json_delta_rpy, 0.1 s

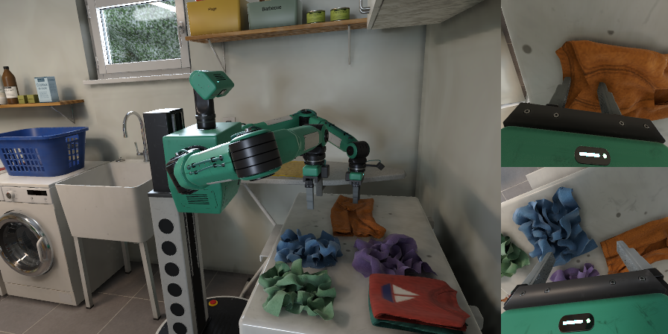R 464 -148 147, 1 1 -100, 17 98 1, 110. L 612 208 16, -2 -7 -100, -17 -98 8, 48. Base. Camera 531 -1210 551, -24 93 -26, 97 24 -6

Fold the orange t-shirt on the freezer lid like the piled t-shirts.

{"left": {"position": {"x": 0.0, "y": -1.1, "z": -0.5}}}
